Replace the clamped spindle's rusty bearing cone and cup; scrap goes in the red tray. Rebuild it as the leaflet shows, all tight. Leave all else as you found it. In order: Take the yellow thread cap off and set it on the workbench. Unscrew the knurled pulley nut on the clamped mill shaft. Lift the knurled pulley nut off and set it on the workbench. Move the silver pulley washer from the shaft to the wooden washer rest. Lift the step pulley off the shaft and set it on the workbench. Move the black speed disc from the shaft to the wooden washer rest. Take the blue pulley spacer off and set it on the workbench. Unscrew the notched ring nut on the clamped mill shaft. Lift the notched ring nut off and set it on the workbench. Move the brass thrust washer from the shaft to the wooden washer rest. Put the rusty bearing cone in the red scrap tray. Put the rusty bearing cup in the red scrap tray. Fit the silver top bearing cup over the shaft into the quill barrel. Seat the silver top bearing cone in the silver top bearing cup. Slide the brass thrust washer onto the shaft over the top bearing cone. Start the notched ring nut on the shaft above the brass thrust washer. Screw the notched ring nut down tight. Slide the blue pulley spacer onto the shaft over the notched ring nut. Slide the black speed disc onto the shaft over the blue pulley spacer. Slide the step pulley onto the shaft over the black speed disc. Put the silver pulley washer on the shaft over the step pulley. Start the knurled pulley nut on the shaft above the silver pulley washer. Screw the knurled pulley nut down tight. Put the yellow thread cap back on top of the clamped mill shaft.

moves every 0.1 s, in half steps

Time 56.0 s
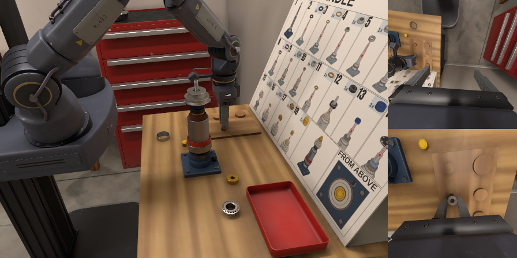C531 R517613443500600500487500599024e475500403 L493538505500600500486500599110e416474521

R499530498500500500517
R499514496
R499502498
hold
hold
hold
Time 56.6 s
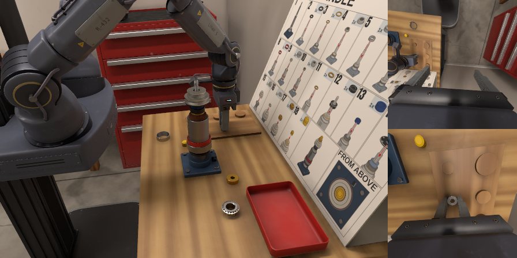C531 R517616442500600500487500599025e477502404 L493538505500600500486500599110e416474521

hold
hold
hold
hold
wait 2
R498482501
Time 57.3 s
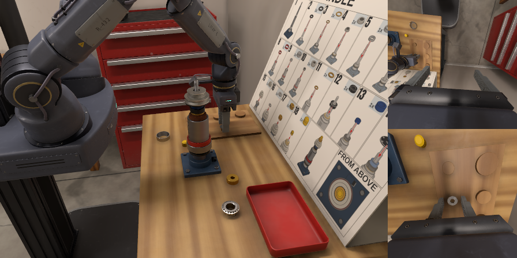C531 R517616442500600500487500599041e477502404 L493538505500600500486500599110e416474521

R497460499500500500528
R494432490
R487412477
R480402465
R476404456
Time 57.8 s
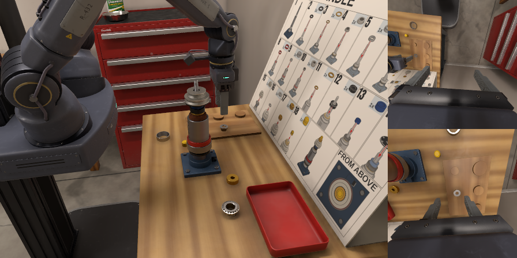C531 R514595437500600500487500599066e468491397 L493538505500600500486500599110e416474521

R474404450500500500500e444454445
R473406448
R473404448
R473404448
R474402450
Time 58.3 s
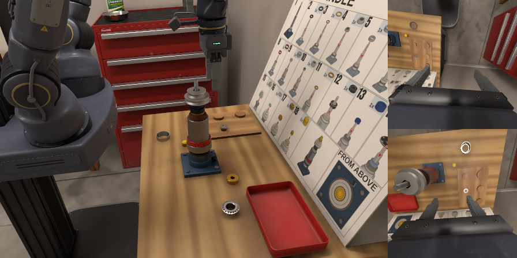C531 R508569423500600500487500599069e451479383 L493538505500600500486500599110e416474521

R471406449
R468416442
R466436436
R466470430
R466508436
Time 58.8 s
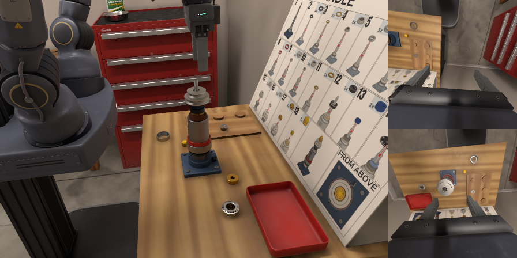C531 R499554406500600500487500599069e433474373 L493538505500600500486500599110e416474521

R476540456
R487558479
R496564495
R499558498
R497546499
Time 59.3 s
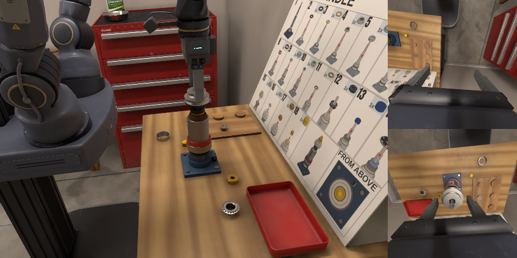C531 R497568402500600500487500599069e434474372 L493538505500600500486500599110e416474521

R498530501
R498514501
hold
R497498499
R497498499500500500460
R498498501500500500460
R498498501500500500460
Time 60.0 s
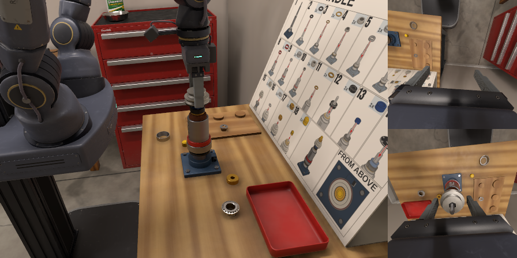C531 R497572402500600500487500599069e436475372 L493538505500600500486500599110e416474521

hold
hold
R498500501500500500460
R498500501500500500490
R498500501500500500490
R498500501500500500490
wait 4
R498488501
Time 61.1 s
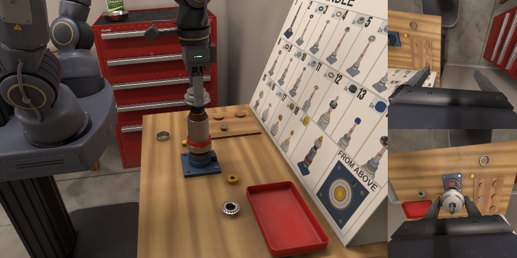C531 R497572402499600500487500599057e436475372 L493538505500600500486500599110e416474521

R498474501
R498454501
R498440501
R498432501
R491434499
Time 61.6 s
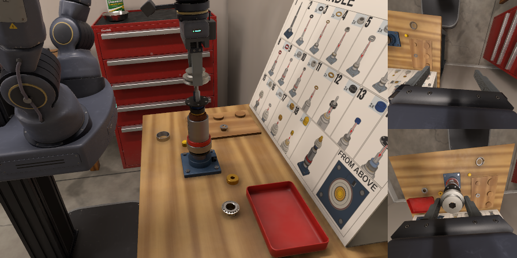C531 R497558402500600500487500599057e430474372 L493538505500600500486500599110e416474521

R473444496
R453460495
R437492493
R434524492
R450560494
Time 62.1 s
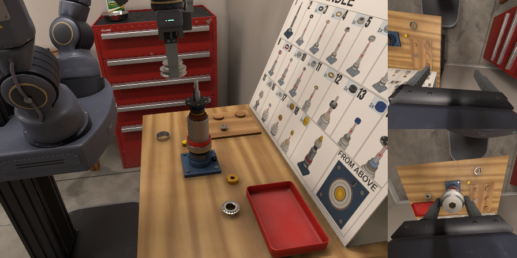C531 R484556400500600500487500599057e418472368 L493538505500600500486500599110e416474521

R468586496
R480598497
R480602499
R480600497
R480600497
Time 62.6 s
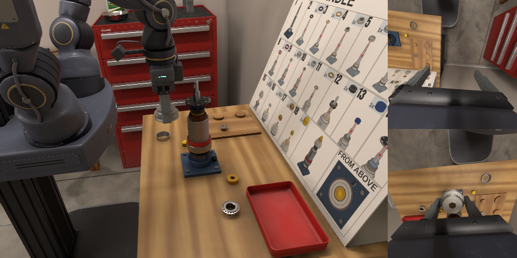C531 R479580400499600500487500599057e426473370 L493538505500600500486500599110e416474521

R480600497
R482598499
R485600500
R489596500
R494584500
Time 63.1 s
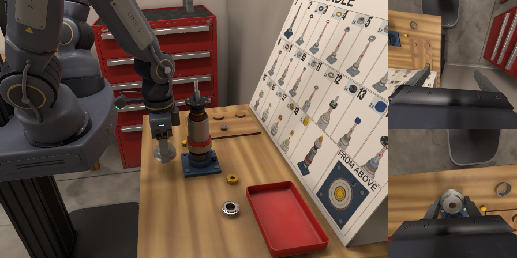C531 R475608399499600500487500599057e448480376 L493538505500600500486500599110e416474521

R497564499
R497544499
R498528501499500498517
R498512501
hold
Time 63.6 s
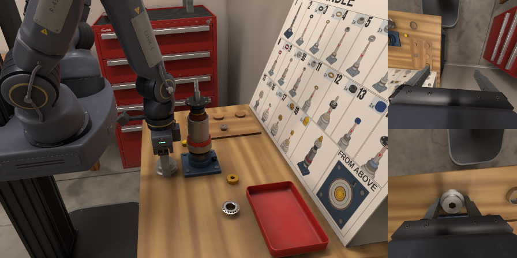C531 R475620399500600500487500599057e460486383 L493538505500600500486500599110e416474521

hold
hold
hold
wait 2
R500482500
R500460500
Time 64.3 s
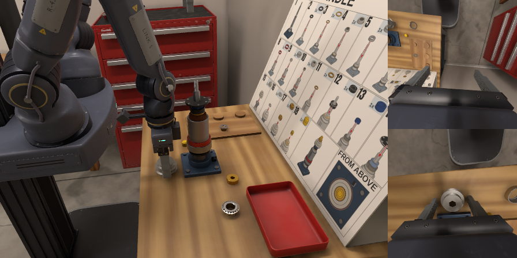C531 R475617399500600499487501599074e459485383 L493538505500600500486500599110e416474521

R500430500
R500408500500500500494
R504394500
R507388501
R510390503
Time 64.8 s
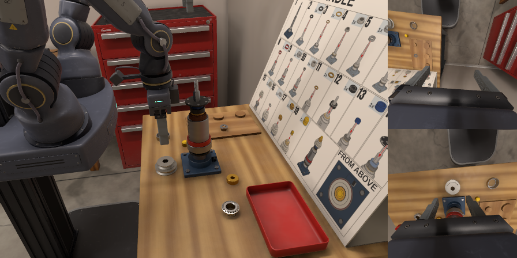C531 R476591399500600499487501599068e434475372 L493538505500600500486500599110e416474521

R512388502
R512386502
R512388502
R514392503
R522400502
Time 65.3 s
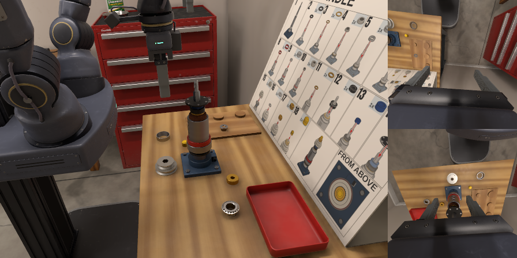C531 R479564400500600500487500599068e416472368 L493538505500600500486500599110e416474521

R547424505
R570456509
R575494509
R563526507
R538550504
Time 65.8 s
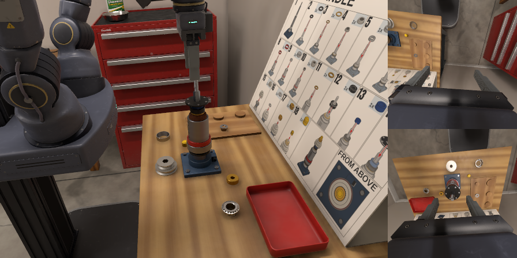C531 R497557402500600499487500599068e428473371 L493538505500600500486500599110e416474521

R513564501
R500566500
R497562499
R497546499
R497530499
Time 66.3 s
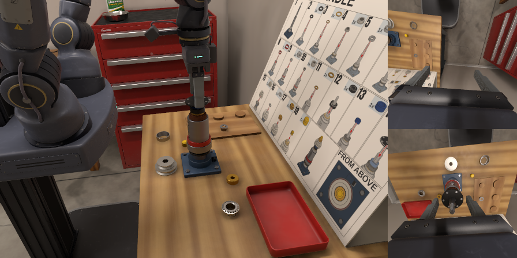C531 R497572402500600499487501599068e436475373 L493538505500600500486500599110e416474521

R498514501
R498504501
hold
R497498499500500500460
R497498499500500500460
R498498501502500499460
hold
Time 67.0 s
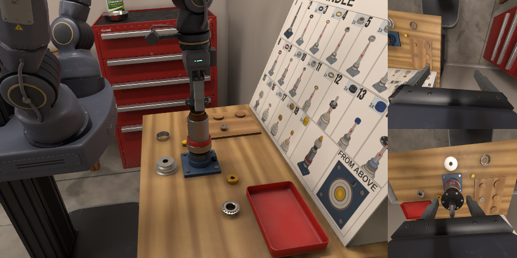C531 R497574402500600500487500599068e436475373 L493538505500600500486500599110e416474521

R497500499500500500460
R497500499500500500490
R497500499500500500490
R498500501500500500490
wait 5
R497488499
R497474499
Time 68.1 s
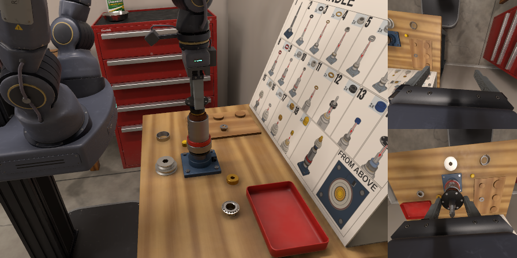C531 R497574402500600500487500599054e436475373 L493538505500600500486500599110e416474521

R498454501
R498440501
R498430501
R499430503
R499440518
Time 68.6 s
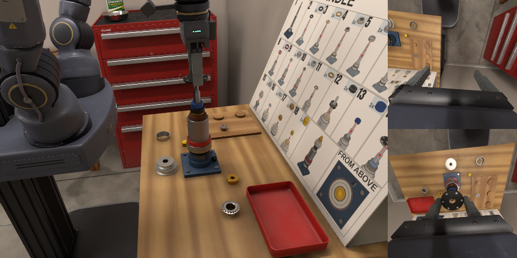C531 R497558402500600500487500599054e430473372 L493538505500600500486500599110e416474521

R498452539
R497478568
R497504590
R497534590
R498558582
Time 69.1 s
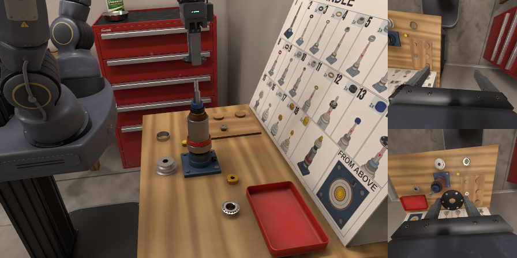C531 R497555420500600500487500599054e436474377 L493538505500600500486500599110e416474521

R498574570e560516532
R498580565
R497584564
R497580564
R497582562
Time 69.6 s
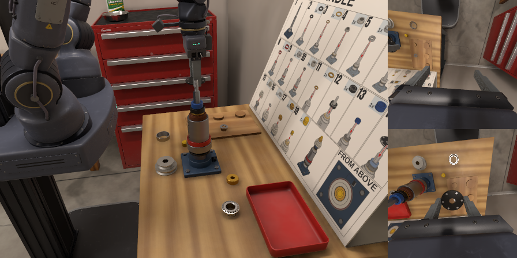C531 R497577439500600500487500599054e452479388 L493538505500600500486500599110e416474521

R497582564
R497582564
R497582562
R498586555
R499586546
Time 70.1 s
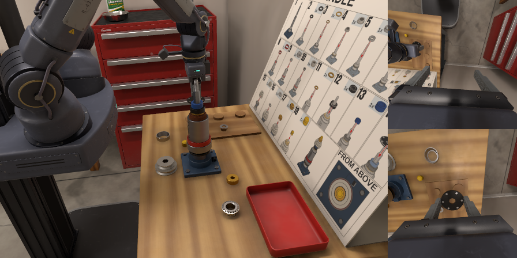C531 R496600455500600500487500599054e465489406 L493538505500600500486500599110e416474521

R498580529
R499562509
R497544499
R497528499500500500517
R497514499
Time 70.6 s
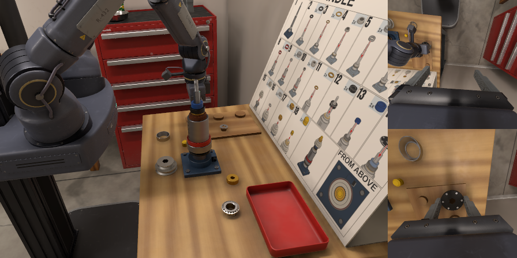C531 R496616459500600500487500599054e471498415 L493538505500600500486500599110e416474521

hold
hold
R499500498
hold
hold
hold
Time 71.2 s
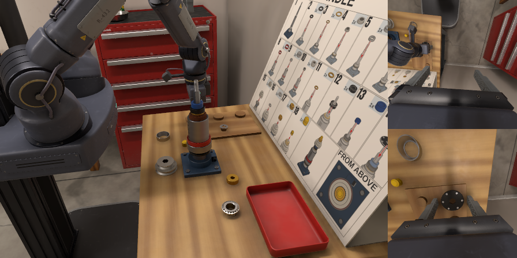C531 R496617459500600500487500599071e472498415 L493538505500600500486500599110e416474521

R497480499
R499460496500500500468
R499432486e478466461
R498412473e467456444
R499404453e458452433
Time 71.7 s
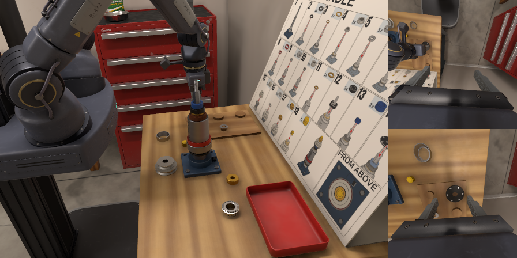C531 R496603456500600500487500599066e466491407 L493538505500600500486500599110e416474521

R500408440
R500408431
R499410432
R499408432
R497412434
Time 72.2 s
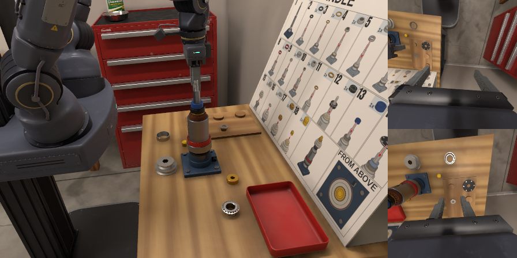C531 R497581441500600500487500599039e452480388 L493538505500600500486500599110e416474521

R499410432
R499412432
R499416427
R499426423
R499448410
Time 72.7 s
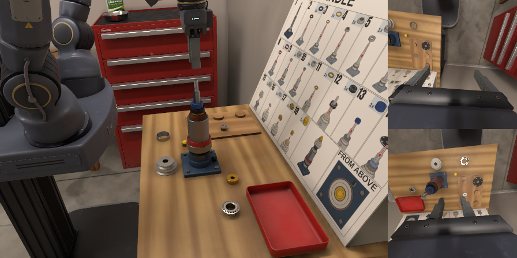C531 R497556420500600500487500599039e436474376 L493538505500600500486500599110e416474521

R500478403
R499514421
R498540447
R498560473
R499568492
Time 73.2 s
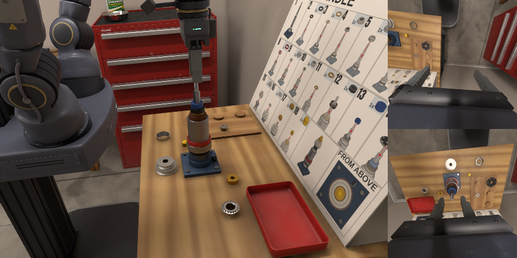C531 R497561402500600500487500599039e431474371 L493538505500600500486500599110e416474521

R498566501
R498562501
R497546499
R497530499
R498514501
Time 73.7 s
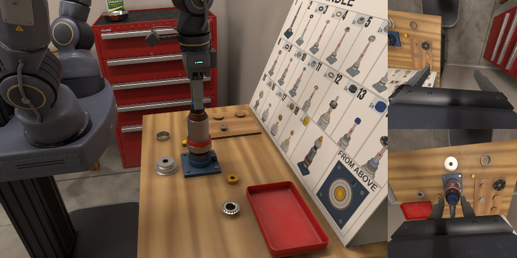C531 R497575402500600500487500599039e437476372 L493538505500600500486500599110e416474521

hold
hold
R498498501500500500460
hold
hold
hold
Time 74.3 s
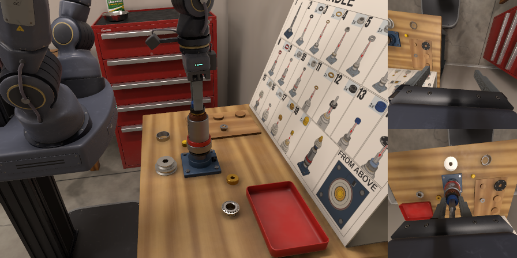C531 R497576402500600500487500599027e438476373 L493538505500600500486500599110e416474521

hold
hold
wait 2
R497486499
R498470501
R498452501
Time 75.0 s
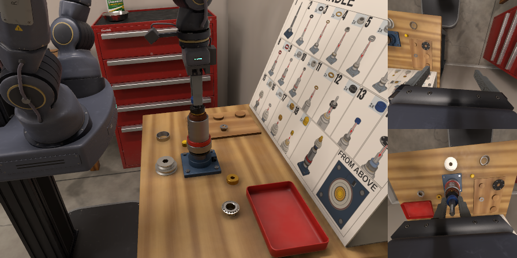C531 R497572402500600500487500599027e436475372 L493538505500600500486500599110e416474521

R500438500
R499430498
R499428503
R506432510
R518444523
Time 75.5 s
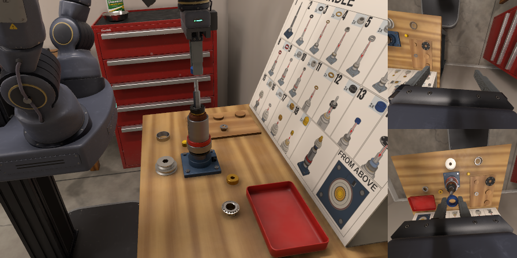C531 R499554403500600500487500599027e430474371 L493538505500600500486500599110e416474521

R539472543
R551502557
R544542551
R530574538
R520596524
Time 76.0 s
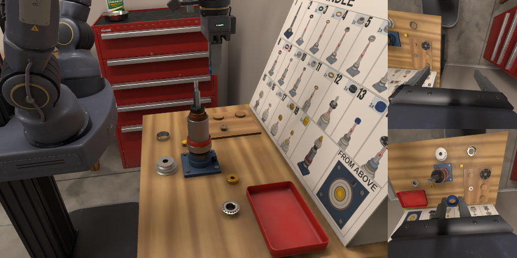C531 R509563416499600499487500599027e444477378 L493538505500600500486500599110e416474521

R515602516
R512606514
R512608514
R513608516e563540518
R512608514e566546519
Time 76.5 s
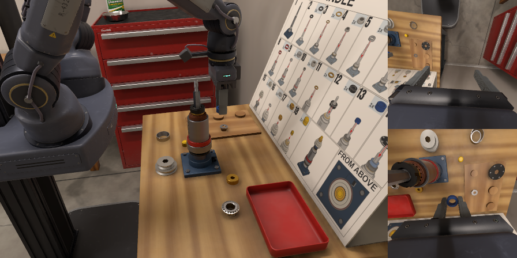C531 R513592420499600500487500599027e460486384 L493538505500600500486500599110e416474521

R509606512
R506604509
R502588506
R501572502
R499550498
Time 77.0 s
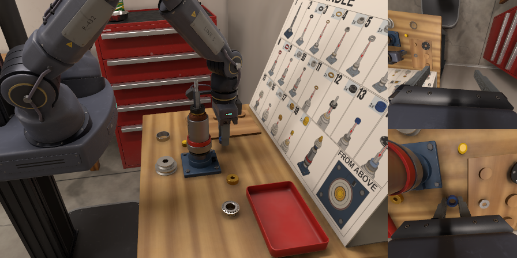C531 R515617422499600500487500599027e474498390 L493538505500600500486500599110e416474521

R497530499501500497517
R497514499
R497504499500500500500
hold
hold
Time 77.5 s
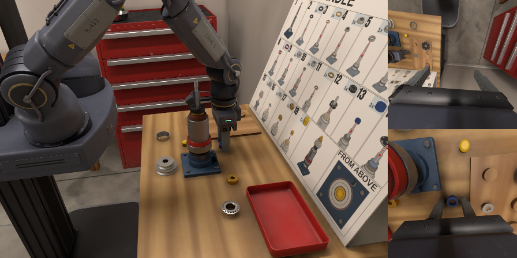C531 R515620422500600500487500599044e476500391 L493538505500600500486500599110e416474521

hold
hold
hold
R498480501500506500500
R498460501500510500500
R497432499500512500500
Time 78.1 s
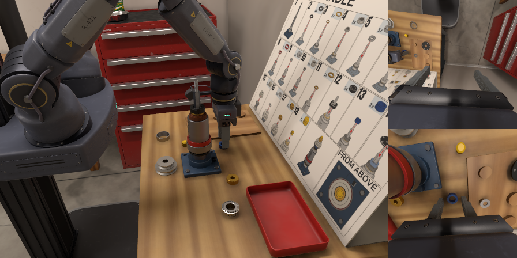C531 R515614422500600500492500600044e474498390 L493538505500600500486500599110e416474521

R496410495500512500504
R493400492500520500500
R487398490500526500500
R487400488500532500500
R486404486500536500500
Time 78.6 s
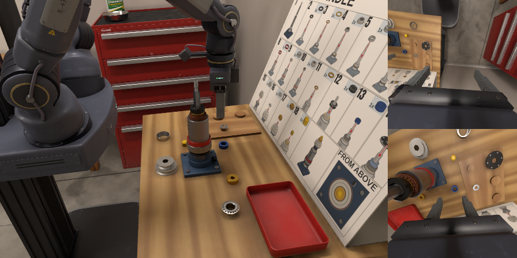C531 R513590419500600500512500599048e459485386 L493538505500600500486500599110e416474521

R486404486500538500500
R485402484500538500500
R486402486500536500500
R485406484498536501500
R481410480498538501500
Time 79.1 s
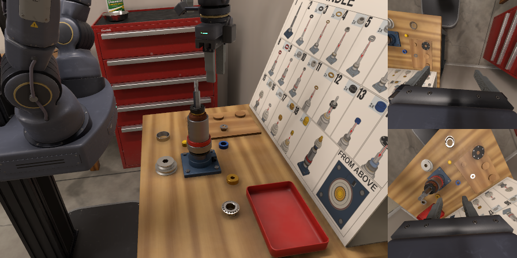C531 R509562415500600500548500588048e444476382 L493538505500600500486500599110e416474521

R474424474501536502500
R460450458501536502500
R451478446500536500500
R452506450500538500500
R466530464500538500500
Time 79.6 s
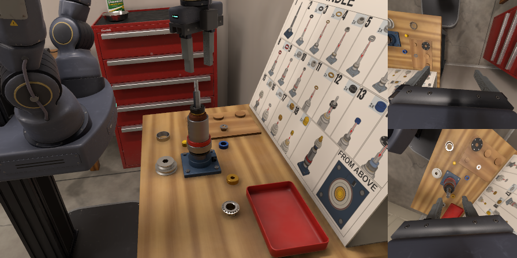C531 R499555404500600500575500566048e430473375 L493538505500600500486500599110e416474521

R482550481498536501500
R493560492498536501500
R497562499500536500500
R497562499500538500500
R498556501500536500500
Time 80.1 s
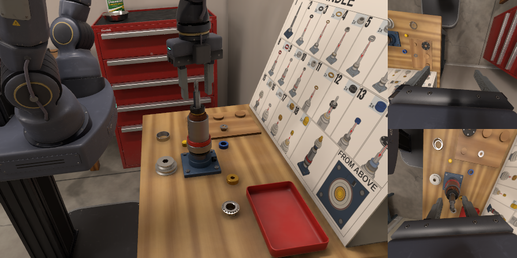C531 R497570402499600500592501539048e434473377 L493538505500600500486500599110e416474521

R498548501499536498500
R498536501501536497500
R497524499502534499500e513506501
R497512499500522500500
hold
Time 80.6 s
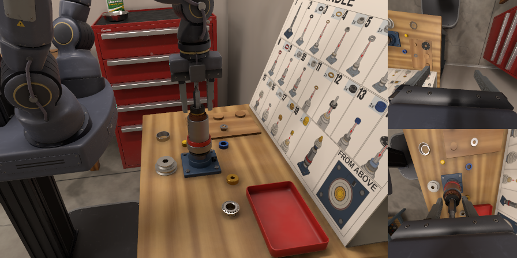C531 R497579402500600500599500510048e438474378 L493538505500600500486500599110e416474521

hold
R498498501500500500460
R498500501500500500460
R498500501500500500460
R498498501500498500460
R498498501500498500490
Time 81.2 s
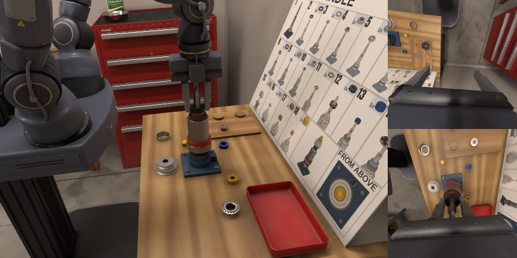C531 R497579402500600500600500510035e438474378 L493538505500600500486500599110e416474521

R498498501500500500490
R498498501500500500490
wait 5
R498498501500456500500
R498498501500412500500
R498498501500396500500
R498498501500392500500
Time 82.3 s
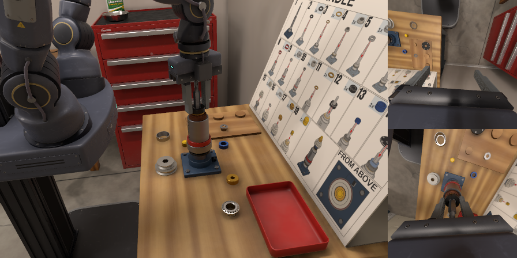C531 R497579402500600500583500556035e438475377 L493538505500600500486500599110e416474521

R498498501500392500500
R498498501500396500500
R498498501500394500500
R498498501500396500500
R498498501500394500500
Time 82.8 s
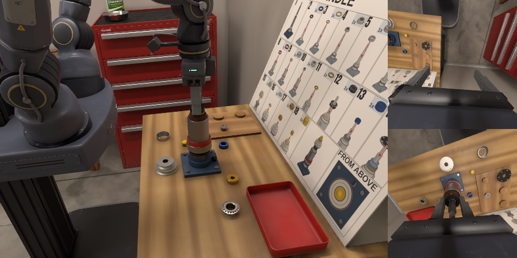C531 R497579402500600500507500600035e439476373 L493538505500600500486500599110e416474521

R498498501500396500500
R498498501500396500500
R498498501500396500500
R498498501500392500500
R498498501500396500500
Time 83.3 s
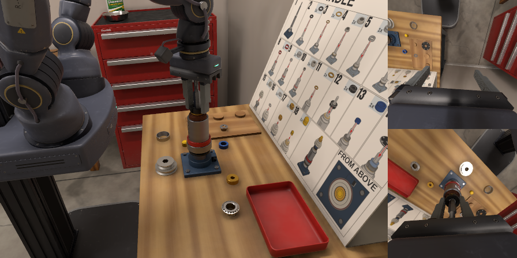C531 R497579402500600500421500561035e439477370 L493538505500600500486500599110e416474521

R498498501500396500500
R498498501498396501500
R498498501498394501500
R498498501500396500500
R498498501500394500500
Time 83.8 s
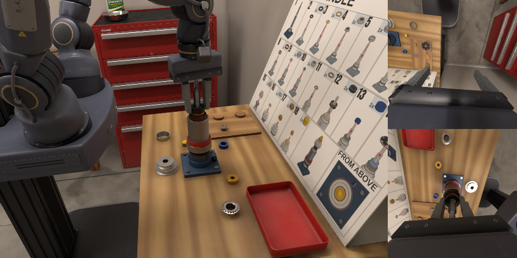C531 R497579402500600500408500460035e440479367 L493538505500600500486500599110e416474521

R498498501500394500500
R498498501500396500500
R498498501500394500500e510512481
R498498501498396501500
R498498501498402501510
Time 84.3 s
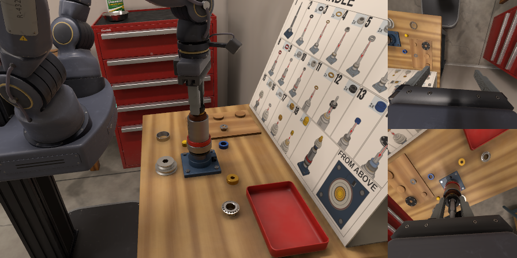C531 R497579402500600500473500404035e441481363 L493538505500600500486500599110e416474521

R498498501500438500508
hold
hold
hold
hold
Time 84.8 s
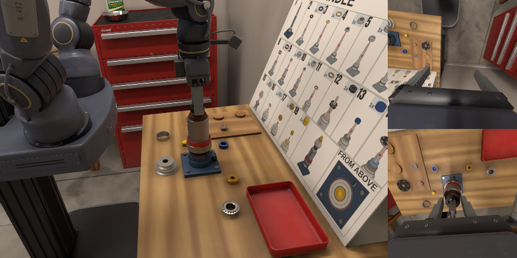C531 R497578402500600500510500401043e442482362 L493538505500600500486500599110e416474521

R497498499498508501500
R497498499500546500500
R498500501500588500500
R498498501500606500500
R498498501500612500500
